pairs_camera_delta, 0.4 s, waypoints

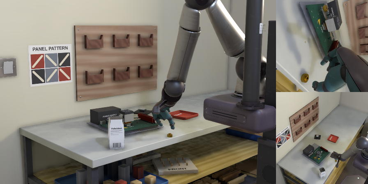R 116 137 1571, 35 79 51, -72 -13 68, 31, tips 15 14 125, 15 76 126, 6 43 74, -10 40 66, -22 39 59. Base. Camera 445, 0 -99 -17

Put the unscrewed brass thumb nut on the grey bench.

position x=+10 y=+11 z=-17 rotation rx=+12.6 ry=+2.6 rz=-12.5 grip=-9 thumb thumb_x=+0 thumb_y=+7 thumb_z=-1 index index_x=+0 index_y=-5 index_z=-1 middle middle_x=+0 middle_y=+0 middle_z=+0 ring ring_x=+0 ring_y=+0 ring_z=+0 little little_x=+0 little_y=+0 little_z=+0 | base forward=+0 left=+0 turn_left=+0.0
